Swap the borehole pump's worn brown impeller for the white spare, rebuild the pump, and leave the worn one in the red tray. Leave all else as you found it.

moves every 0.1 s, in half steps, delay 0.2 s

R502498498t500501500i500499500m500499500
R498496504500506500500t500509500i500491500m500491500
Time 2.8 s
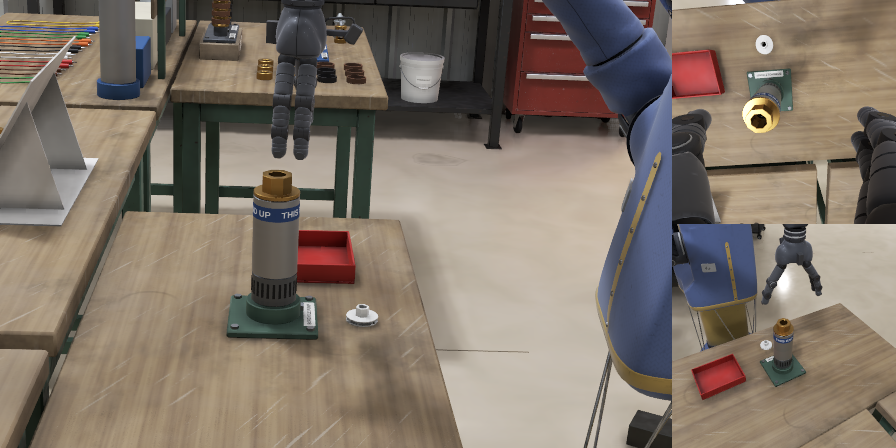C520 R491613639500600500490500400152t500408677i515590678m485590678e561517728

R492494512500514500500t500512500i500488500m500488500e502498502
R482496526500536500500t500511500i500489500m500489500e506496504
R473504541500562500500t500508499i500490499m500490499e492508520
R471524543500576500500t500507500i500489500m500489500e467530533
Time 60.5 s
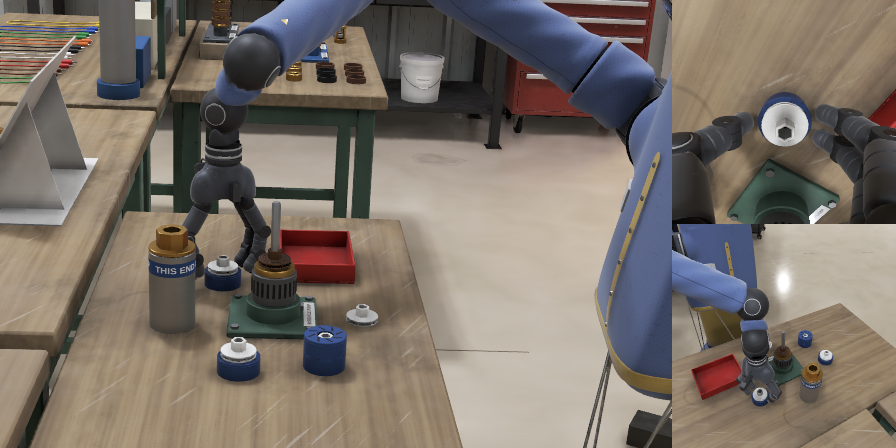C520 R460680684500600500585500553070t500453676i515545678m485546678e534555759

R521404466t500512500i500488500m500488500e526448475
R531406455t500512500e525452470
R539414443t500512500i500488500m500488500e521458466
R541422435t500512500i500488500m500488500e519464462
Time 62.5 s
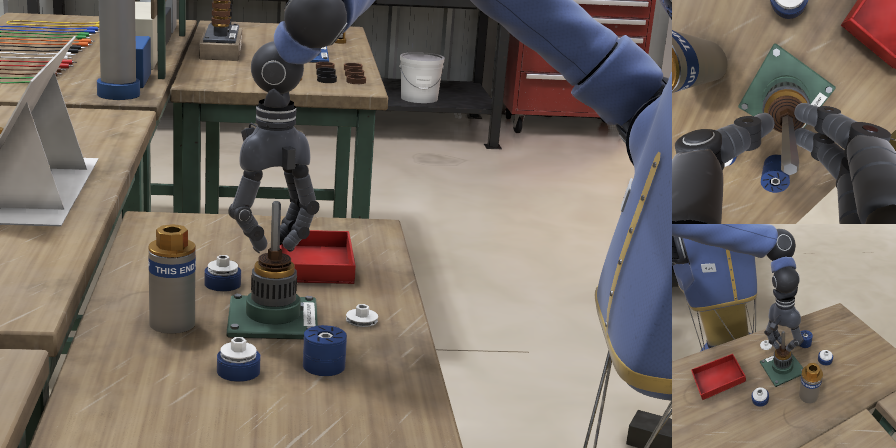C520 R482659649500600500585500553022t500477677i515521678m485521678e538543741

R504512498t500504500i500495500m500495500
R504516498t500505500m500494500
R502512498t500505500i500494500
R502506498t500505500i500494500m500494500
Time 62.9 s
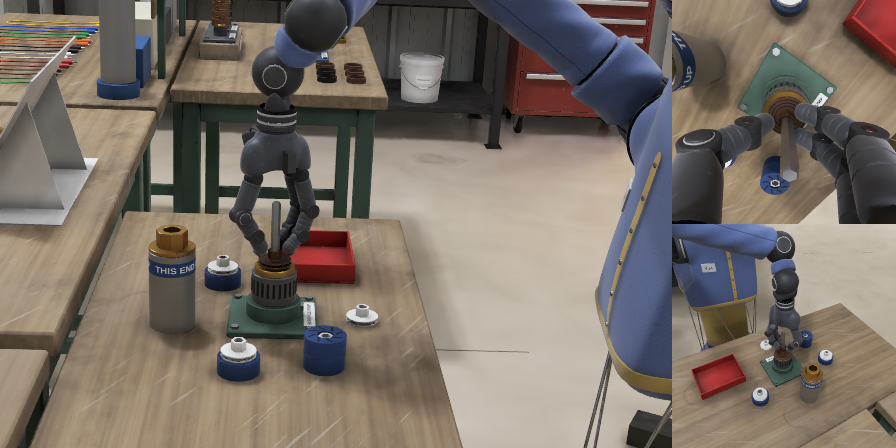C520 R482661649500600500585500553016t500480677i515518678m485518678e537544741

Rt500505500i500494500m500499500
Rt500501500i500494500
Ri500494499
R502500498t500502499i500496499m500498499
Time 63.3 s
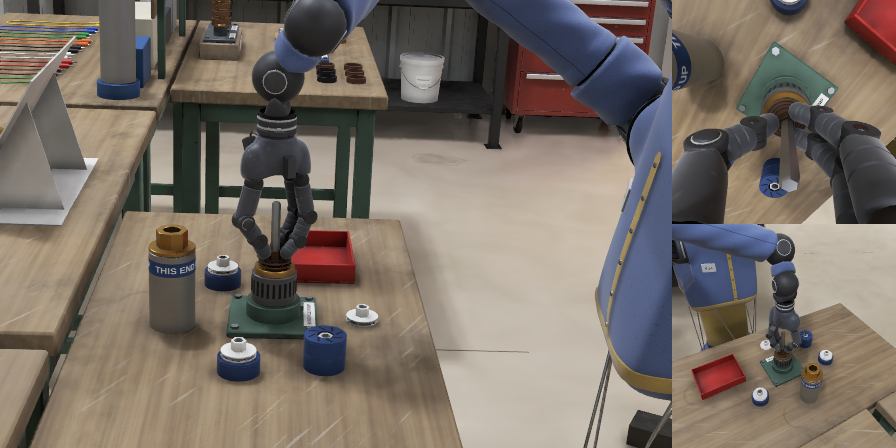C520 R482662649500600500585500553009t500483677i515513679m485516679e537545741

Rt500514495i500490496m500489496
Rt500526488i500481491m500480492
R500500498t500534481i500474487m500474488
Ri500475487
Ri500475487
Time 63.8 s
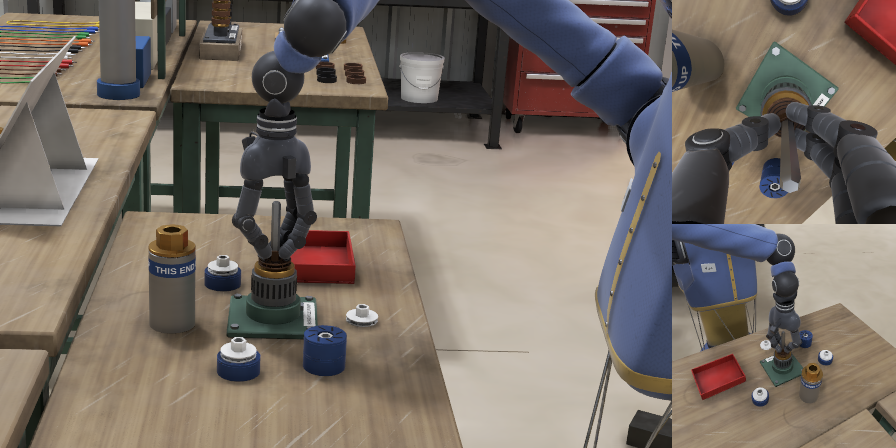C520 R482662649500600500585500553003t500486676i515511678m485513678e537545741

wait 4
R504496500
R504492500
R502490498
R502484498
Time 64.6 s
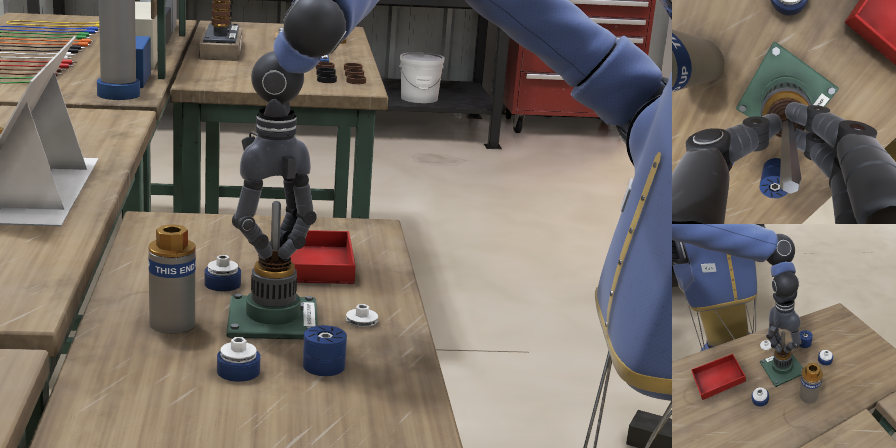C520 R482662649500600500585500553003t500486676i515511678m485513678e537545742

R502474498
R502466498
R502456498
R502444498
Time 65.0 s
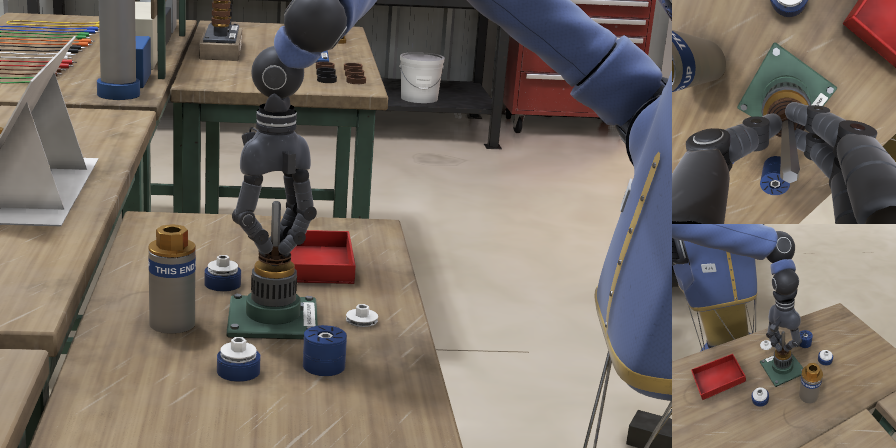C520 R482659649500600500585500553003t500486676i515511678m485513678e538543742

R502442498
R502446498
R502448498e516478492
R504446498e518476490
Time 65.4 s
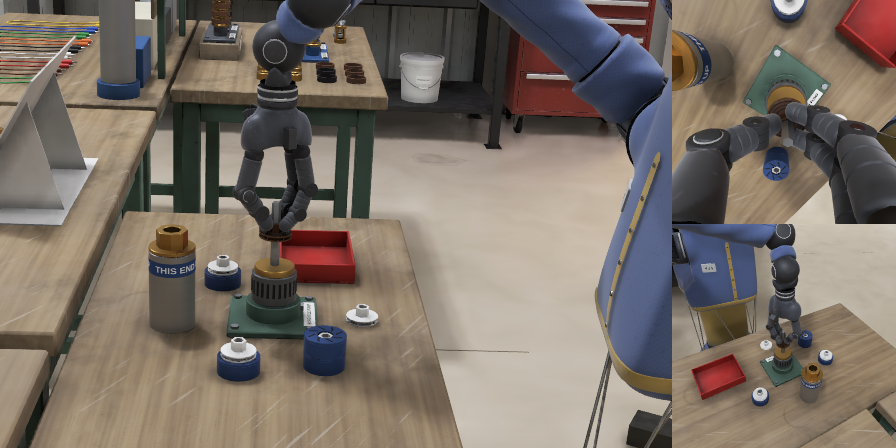C520 R482649649500600500585500553003t500486676i515511678m485513678e542538741

R504446498e518478490
R502448498e516480490
R502454498e512484490
R502464498e508488492
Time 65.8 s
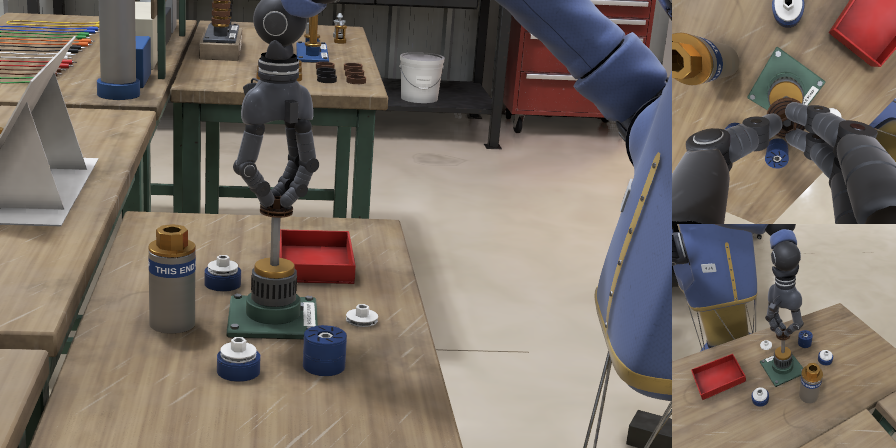C520 R482639649500600500585500553003t500486676i515511678m485513678e546533740

R502482498e504494494
R500496498e498502496
R500506498t500529484i500476488m500477489e496506498
Rt500524488i500480491m500481492e496504498
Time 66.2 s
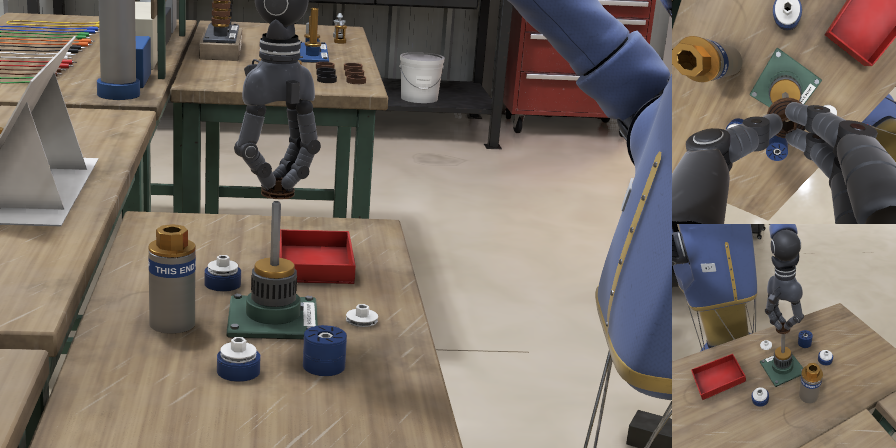C520 R482634649500600500585500553003t500487676i515511678m485513678e548531739

Rt500522489i500482491m500482492
R502494498
R504486502
R506478510
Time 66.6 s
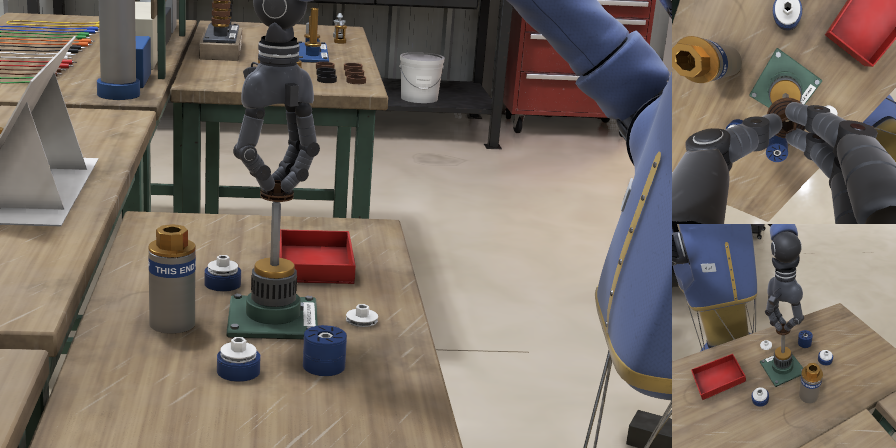C520 R482635650500600500585500553003t500486676i515511678m485513678e548531739

R511480532
R519492558
R523510578
R524528588e514512584
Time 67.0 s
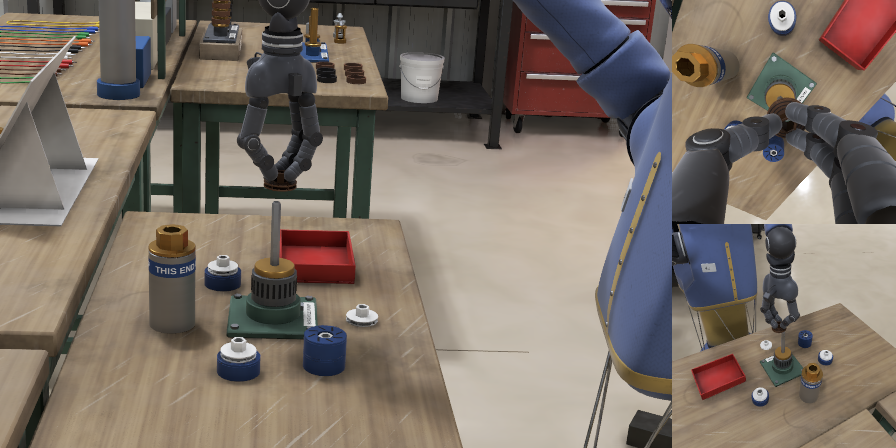C520 R484632657500600500585500553003t500486676i515511678m485513678e551529746

R526540589e512518586
R526544585t500524488i500481491m500481491e510522582
R524550582t500523488e510526580
R524554582t500522489m500482492e511530578
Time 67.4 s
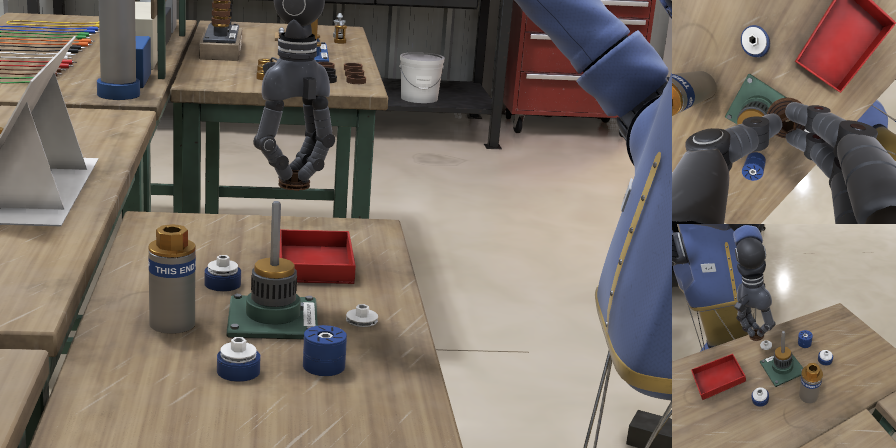C520 R490640676500600500585500553003t500486676i515511678m485513678e554532765

R522556580e509534574
R523558576e509536570
R523564572e509538568
R521570568e507540562
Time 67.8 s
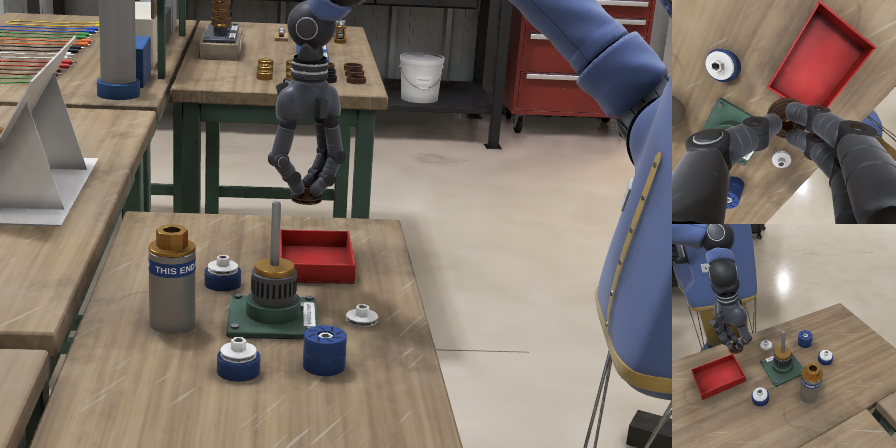C520 R494653695500600500585500553003t500486676i515511678m485513678e557539782

R517574560e499544554
R515578548e493546544
R510574526t500524488m500481491e483544528
R506566508e478540512
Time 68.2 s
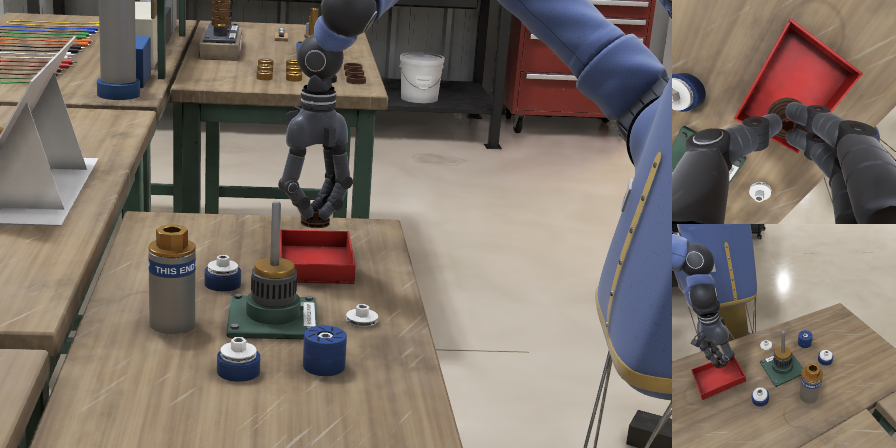C520 R498670708500600500585500553003t500486676i515511678m485513678e557548794

R502554500t500526486i500478489m500478490e478532504
R502544498m500479490e480528502
R502530498t500522489i500482491m500482492e486522504
R502520498e490516504
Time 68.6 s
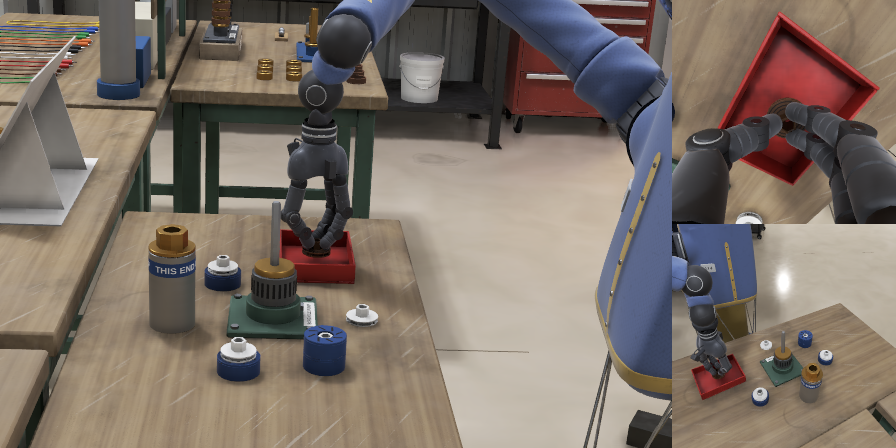C520 R498683710500600500585500553003t500486676i515511678m485513678e553554795

R502510498
Rt500523488i500481491m500481491
Rt500526486i500478490m500478490
Rt500529484i500476488m500476489
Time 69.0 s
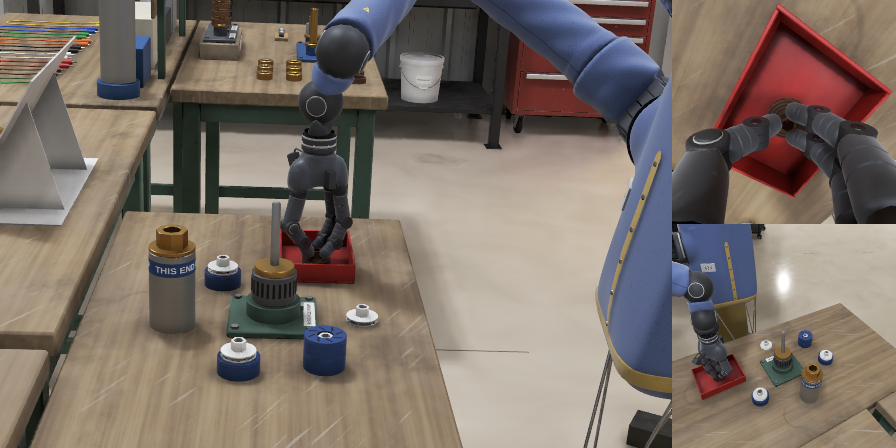C520 R498685710500600500585500553003t500486676i515511678m485513678e552555795

Rt500524488i500481491m500481492
R502502498t500508497i500493498m500493498
R502500498t500499500i500501500m500501500
Rt500498500i500502500m500502500
Rt500497500i500503500m500503500
Rt500496500i500504500m500504500
Rt500489500i500513500m500510500
Rt500488500i500515500m500512500
R502498498t500489501i500514501m500512501
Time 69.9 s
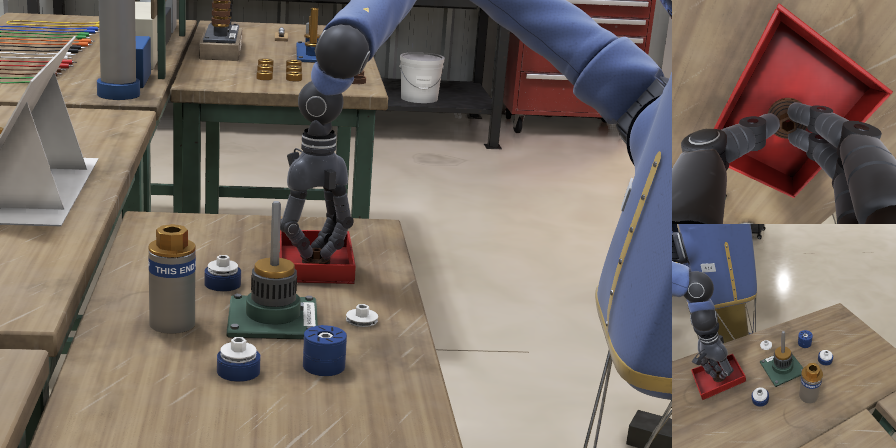C520 R498685709500600500585500553013t500481676i515516677m485518677e552556795

R502484498t500495501i500510501m500509501
R502468496t500500501i500502501m500502501
R504454490t500511497i500491498m500491498
R508450478500498500500t500503500i500497500m500497500
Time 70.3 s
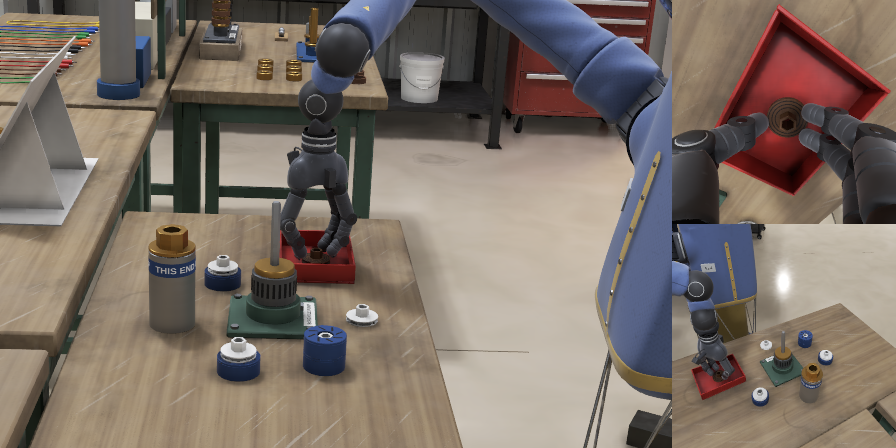C520 R498683709500600500585500553036t500471677i515529678m485529678e553554795

R517456448500496500500t500503500i500495500m500495500e499474470
R528468419500492500500t500503500i500497500m500497500e485474448
R534480399500490500500t500516494i500488496m500488496e473480435
R536486395500490500500t500503499i500497499m500497499
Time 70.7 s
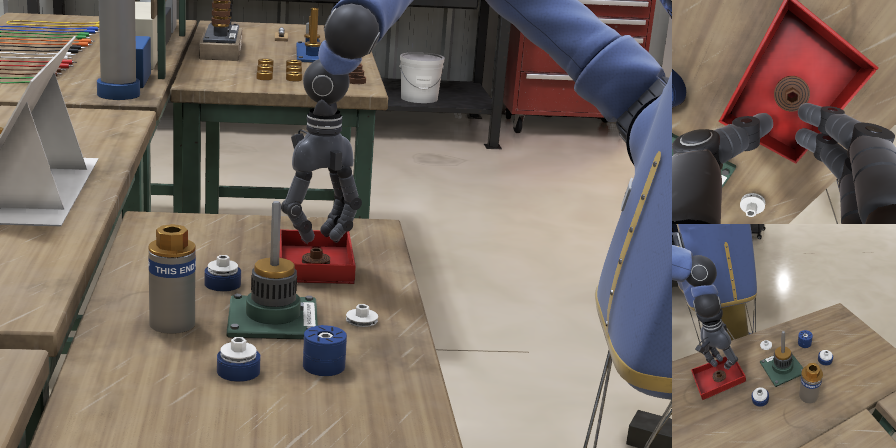C520 R502674699500600500583500556024t500477676i515523678m485523678e553548788

R538494395500490500500t500495502i500501501m500501501
R538500395500488498500
R538506395500488498500e463500421
R536512395498490500500e468502419
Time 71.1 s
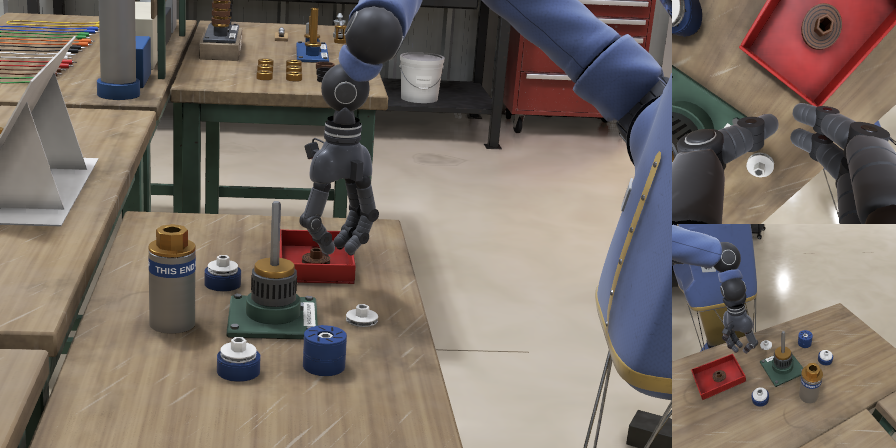C520 R509673676500600501578500563019t500479676i515520678m485520678e546545772

R534520401498490500500e467508423
R530526413498492500500
R521526442498494500500
R513524470
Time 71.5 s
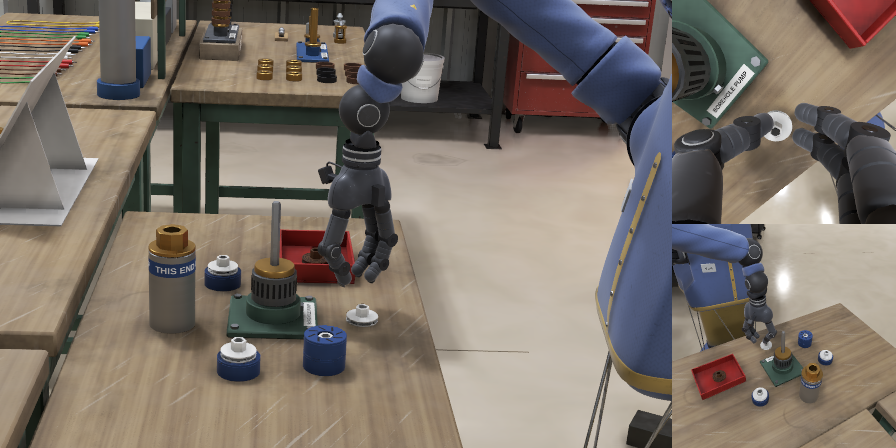C520 R516677655500600501573500568022t500477677i515521678m485521678e539546753

R506514488
R502504496
hold
hold
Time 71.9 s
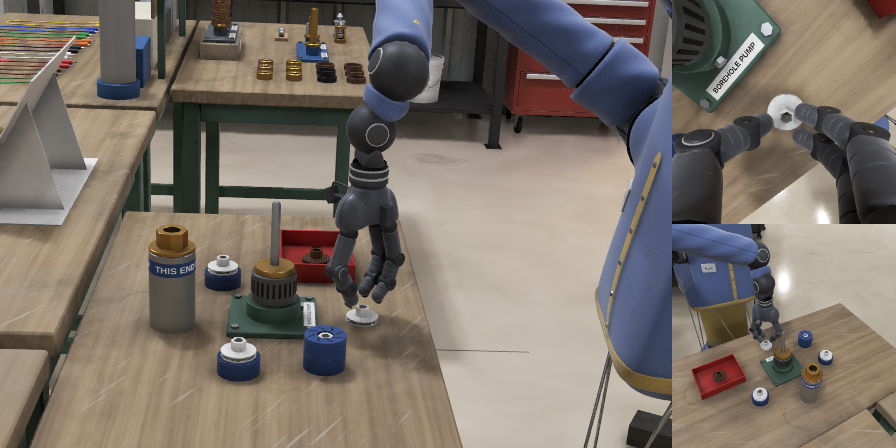C520 R518681652500600500572500569022t500477677i515521678m485521678e536549750

R502510498
R502522498t500505500i500496500m500496500
R500524500
R500520500t500506500i500495500m500495500
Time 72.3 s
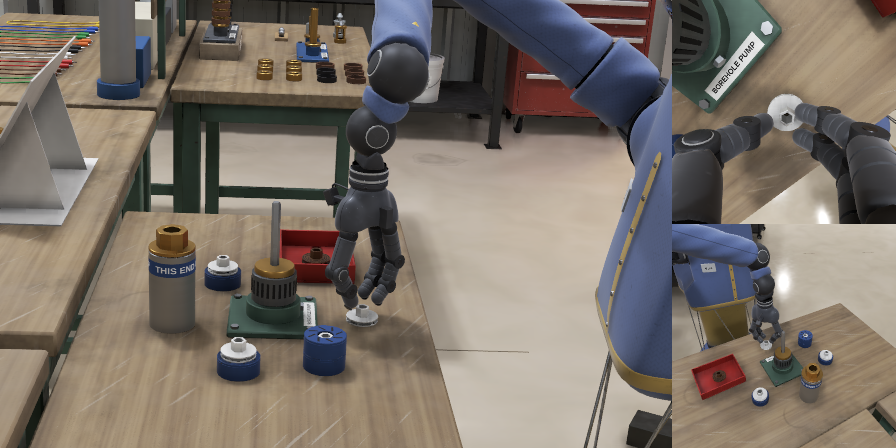C520 R518683651500600500572500569021t500477677i515520678m485521678e535550750

Rt500505500i500495500m500495500
R502502498t500505500i500495500m500495500
Rt500501500i500495500m500495500
Ri500495500m500501500
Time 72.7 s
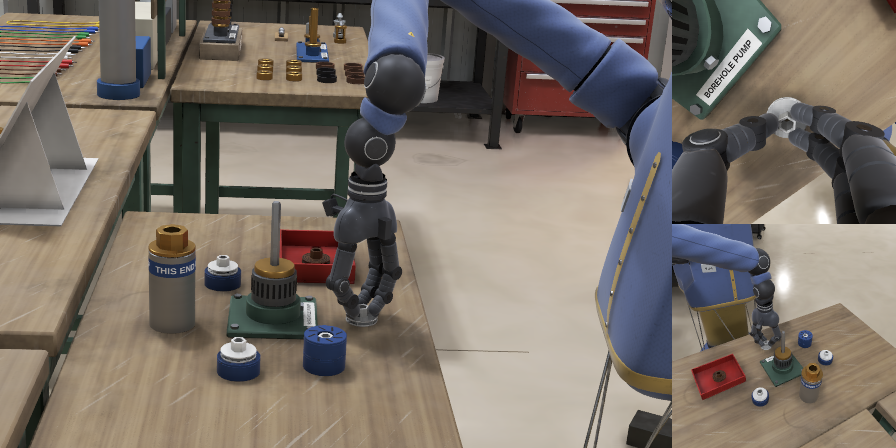C520 R518686652500600499572500569010t500483677i515515678m485515678e534552750

Rt500500499i500494499
Ri500493499
Rt500502499i500498499m500498499
R502500498t500506499i500497499m500496499
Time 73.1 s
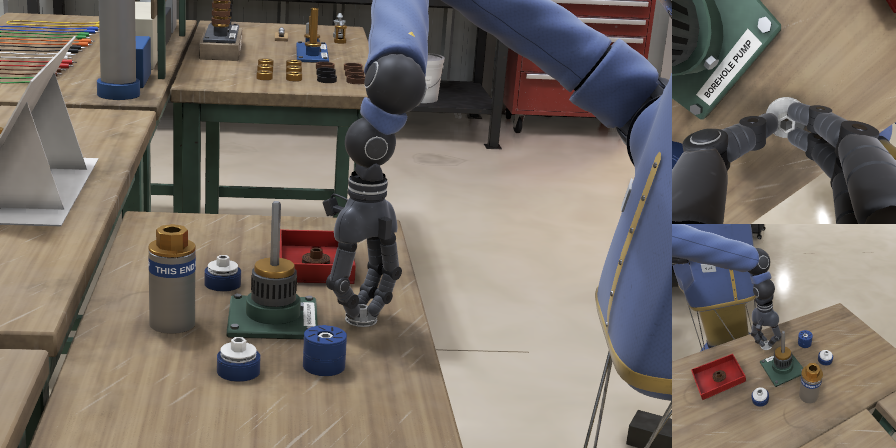C520 R518686652500600500572500569010t500482677i515512679m485516678e534552750

R502498498t500508497i500495497m500494498
R502486498
R502468498500502500500t500506498i500495498m500496499
R500436498500504500500t500504498m500497499e526464506
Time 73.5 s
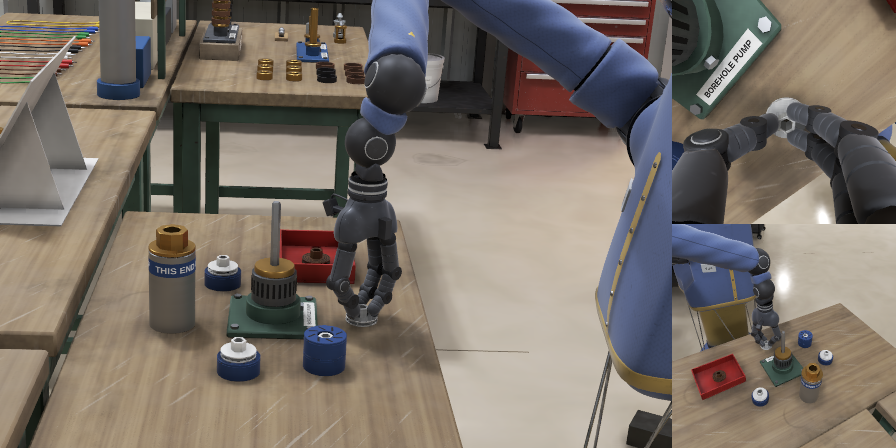C520 R518685652500600500572500569007t500484677i515512678m485514678e534552750

R496410498502506500500e536448509
R490396496502506500500e540446509
R482392496500508500500t500505498e540450509
R474392496500508500500t500506498m500496499e540454505
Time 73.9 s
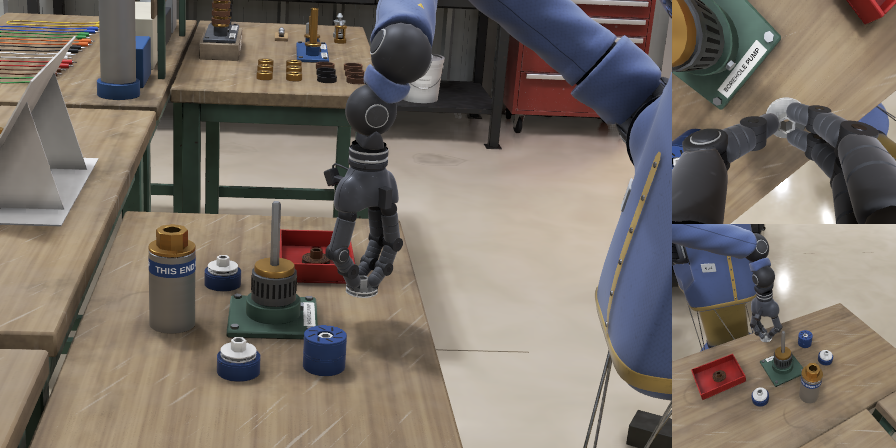C520 R517668652500600500575500566007t500483676i515512678m485514678e541541752

R464394495500510500500e536456497
R452402495502510500500t500507498i500495498e530462487
R440406493502510500500e524466476
R428420493500510500500e517474466
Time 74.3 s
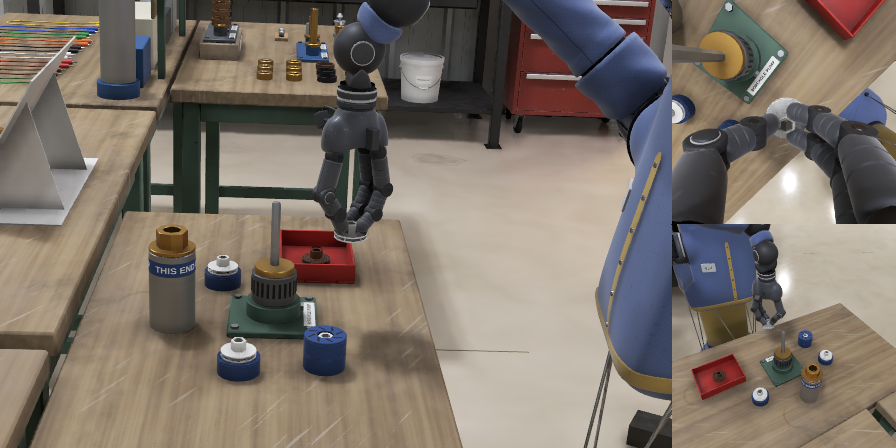C520 R508645651500600500579500561007t500484677i515512678m485514678e550531751

R416436492500510500500m500495498
R410460492502508500500
R416486492502506502500
R444510493
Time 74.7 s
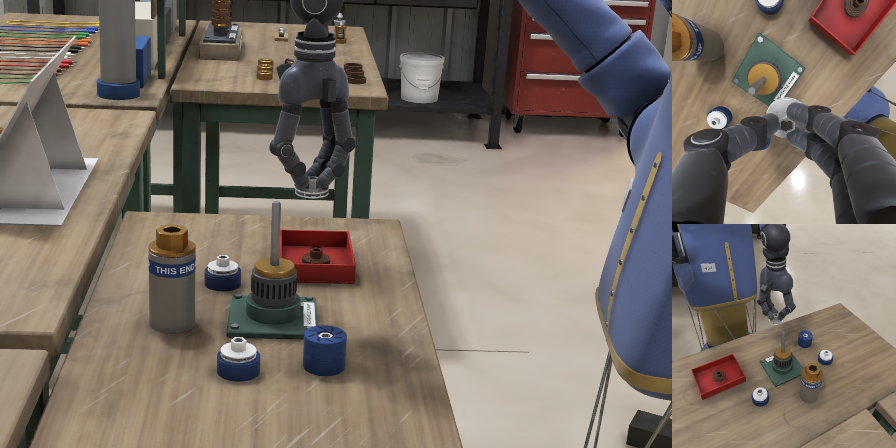C520 R491632650501600500584499555007t500484677i515512678m485514678e551527742

R474522498500502502500
R492516500t500505498m500496499
Ri500496498m500497499
Ri500496499
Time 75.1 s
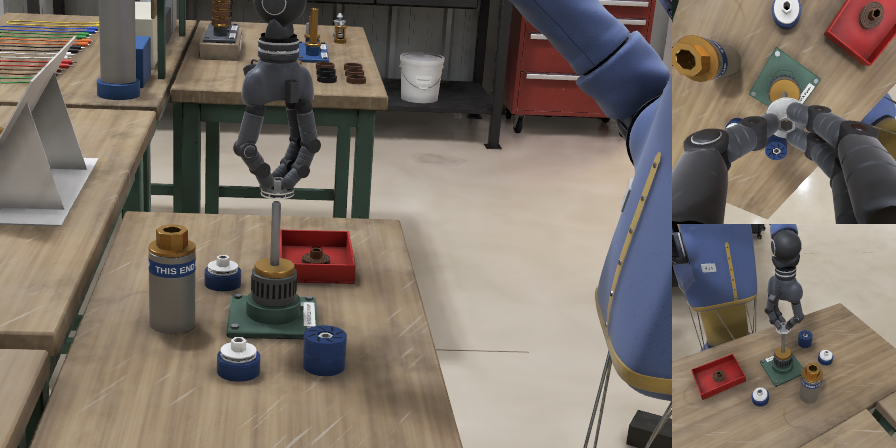C520 R482635650501600500585500553007t500484677i515512678m485514678e548530739

hold
R502500496
R504506496
R504512496
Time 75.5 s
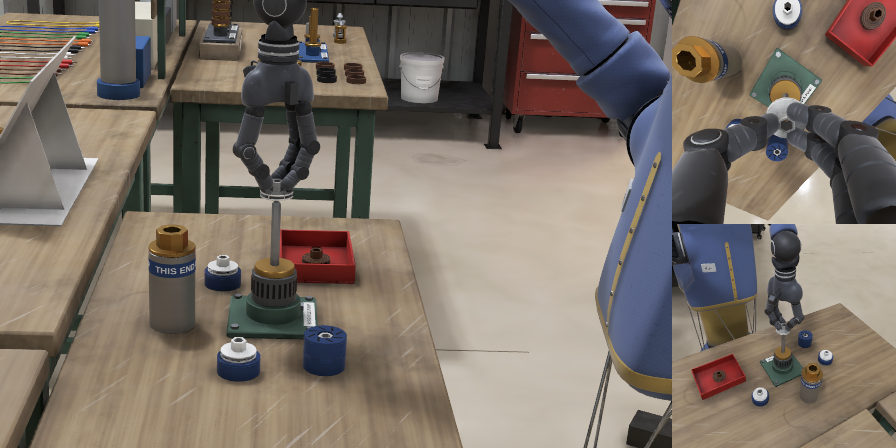C520 R482635650500600500585500553007t500484677i515512678m485514678e548530739

R504516496
R502520498
R502534498500498500500
R502546498
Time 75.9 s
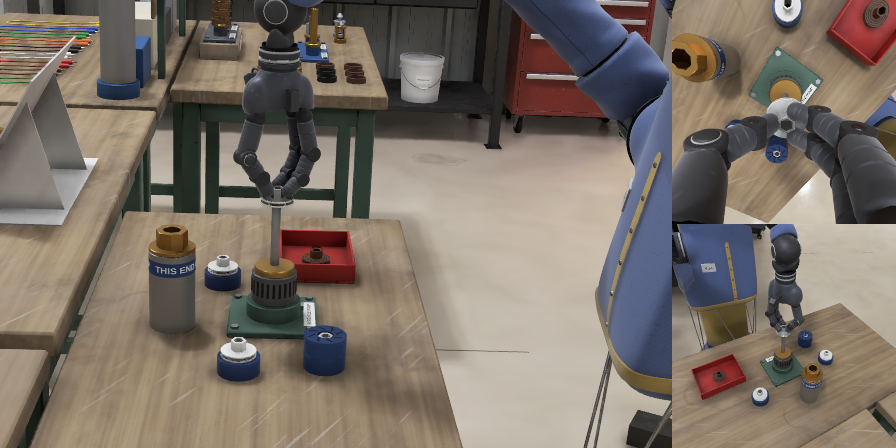C520 R483638649500600500585500553007t500484677i515512678m485514678e547532740

R502552498e478526502
R502554498
R504556498
R502554498
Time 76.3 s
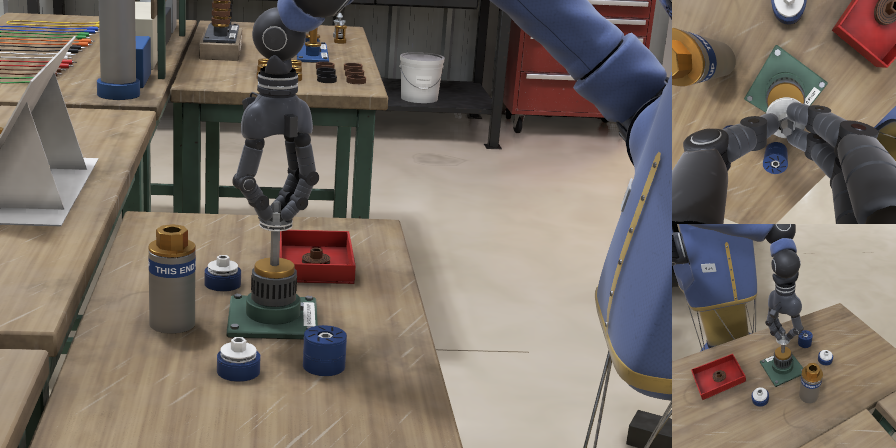C520 R483650649500600500584500554007t500484677i515512679m485514678e542537740

R502546498
R502536498
R502526498t500505498
R502516498
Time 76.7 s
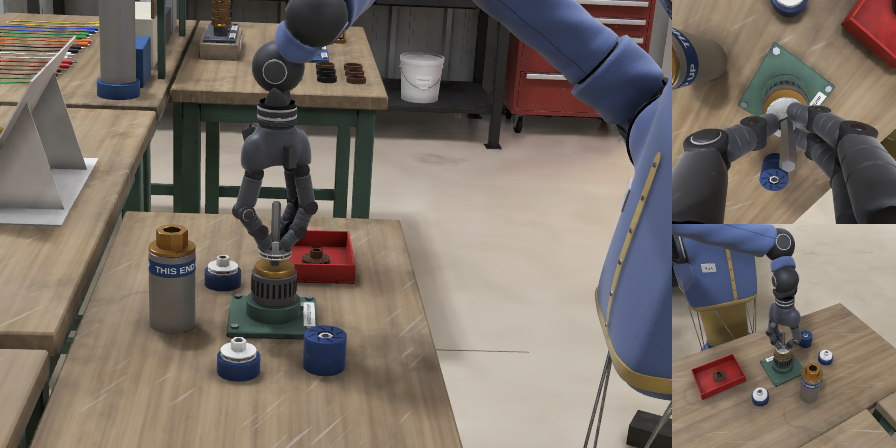C520 R483660649500600500584500554007t500484677i515512678m485514678e538543741

R502506498
hold
hold
Rt500503499i500498499m500498499
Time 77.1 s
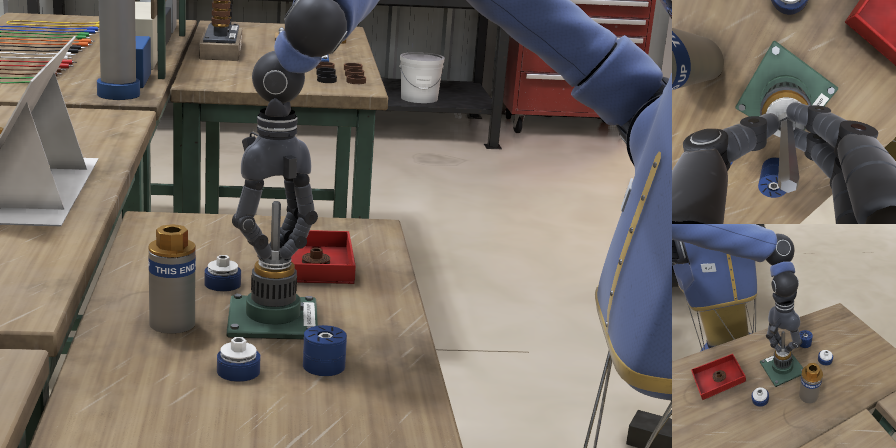C520 R483662649500600500584500554007t500484677i515512678m485514678e537544742

R502500498t500500501i500499500m500500501
Rt500498500i500502500m500502500
Rt500497500i500503500m500503500
Rt500496500i500505500m500504500
Rt500491500i500512500m500509500
Rt500490500i500514500m500511500
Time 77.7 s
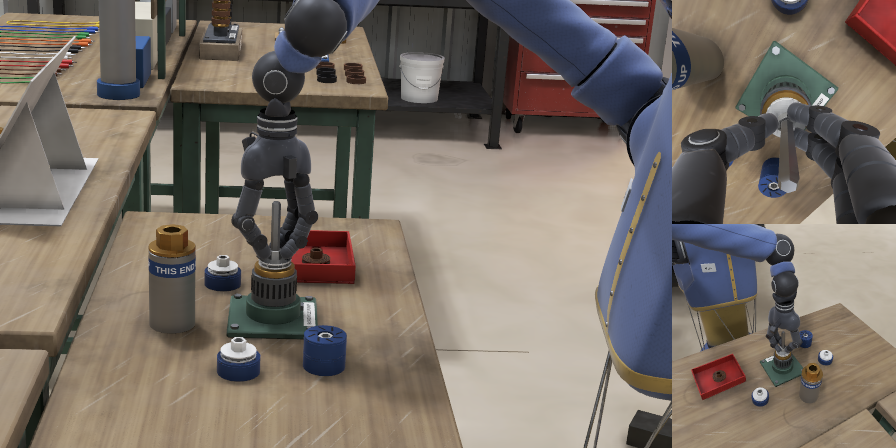C520 R483662649500600500584500554011t500481677i515514678m485516678e537544742

R502498498t500495500i500508500m500506500
R502486498t500492500i500514500m500513500
R502468498t500486500i500521500m500520500
R502444498t500479500i500522500m500522500e520470492
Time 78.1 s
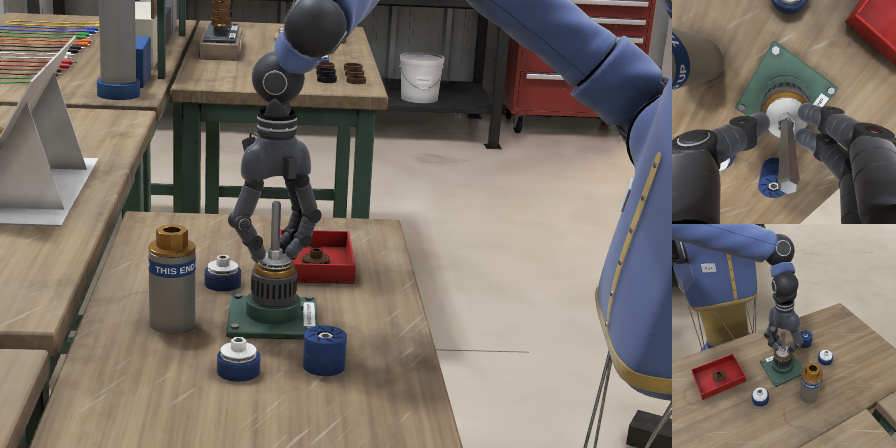C520 R483662649500600500584500554031t500472677i515526678m485526678e537544742

R504426498t500484500i500514500m500514500
R504420496
R500420498i500501500
R496434504
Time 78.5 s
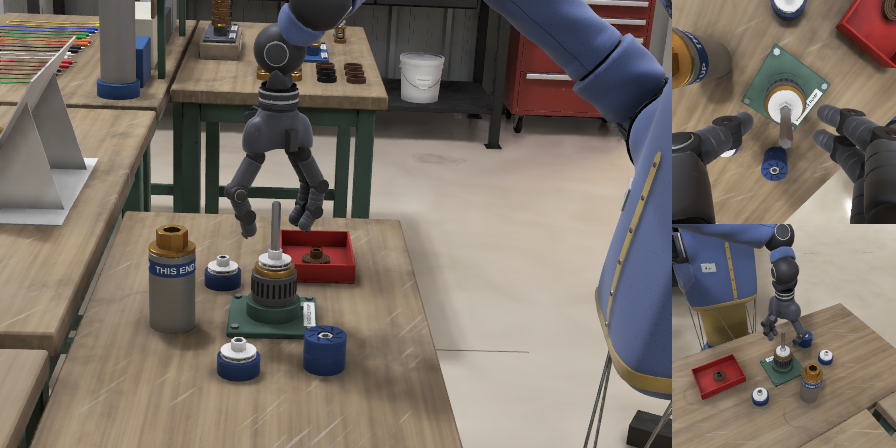C520 R483648649500600499584500554071t500453677i515546678m485546678e543536741

R492450512
R477478532
R465504555
R455530571e491518532
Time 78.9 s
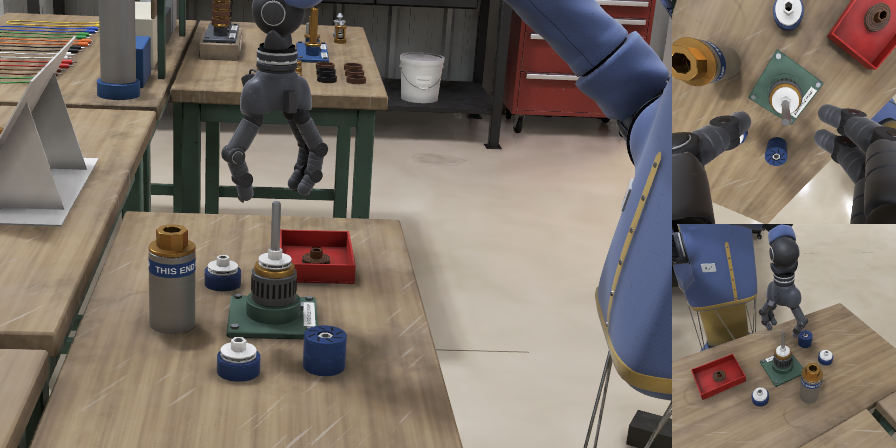C520 R480637653500600500584500554072t500452677i515546678m485546678e547532742

R451546575
R453558571
R457566567502502502500
R461574563
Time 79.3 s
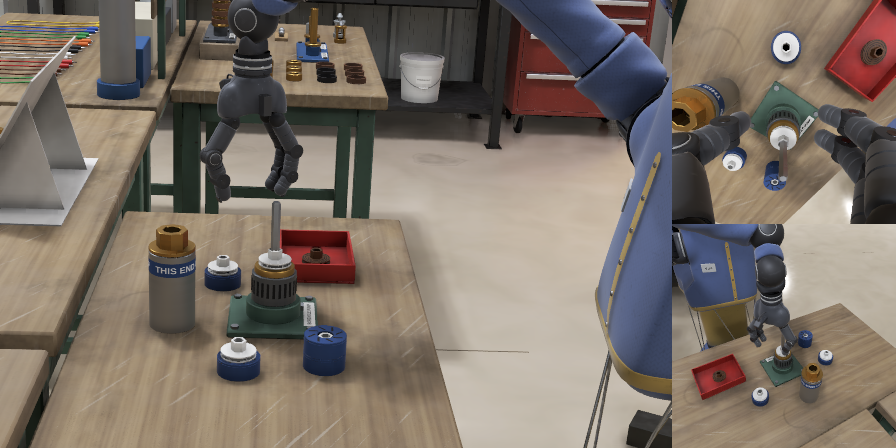C520 R470647669501600499584500554072t500452677i515546678m485546678e544537749

R465578553
R473582541
R481578530e474546518
R490560516e480534510
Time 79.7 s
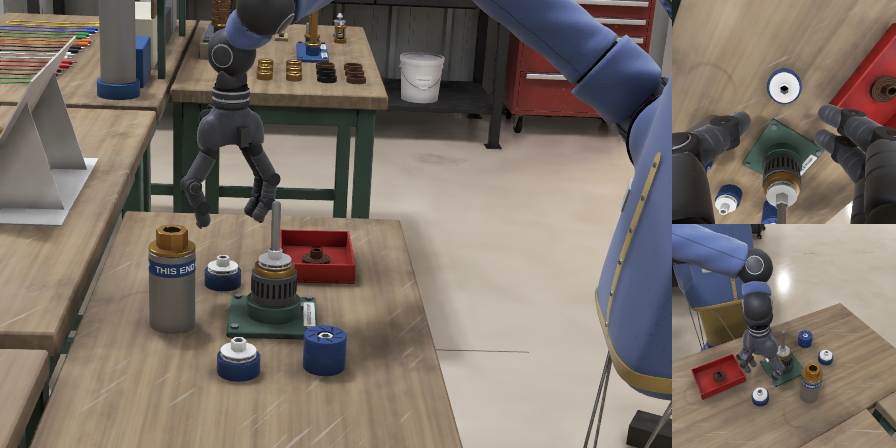C520 R462664681500600500585500553072t500452677i515546678m485546678e539547756

R498536504e486524504
R502516500e492514502
hold
hold
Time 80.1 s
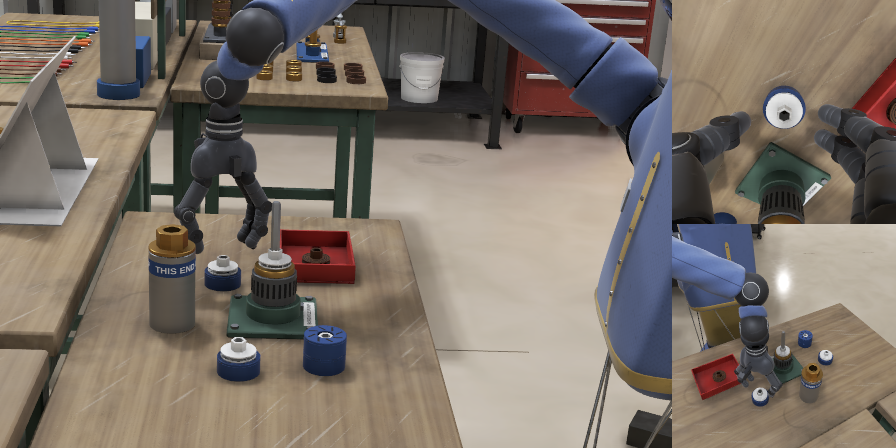C520 R460674684500600500585500553072t500452677i515546678m485546678e536552758

R502506498
R500518498
R500534498
R500544498
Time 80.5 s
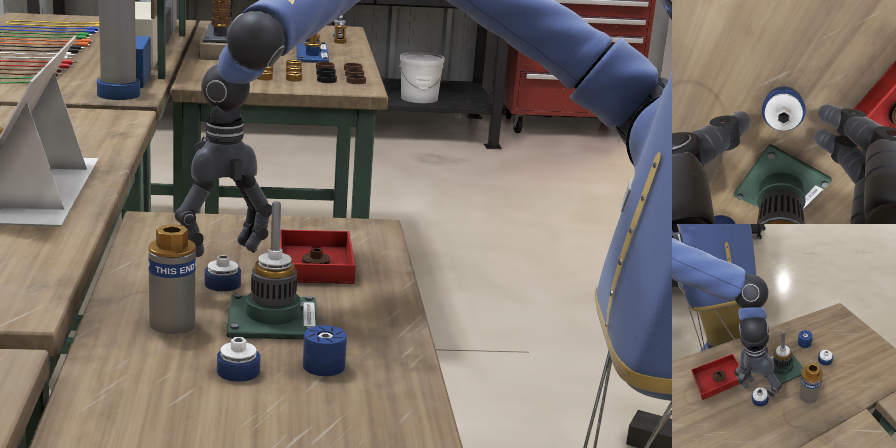C520 R460676684500600500585500553072t500452677i515546678m485546678e535553758

R502542498
R502536498t500504500i500496500m500496500
R502524498t500505500i500495500m500495500
R502516498t500505500i500495500m500495500
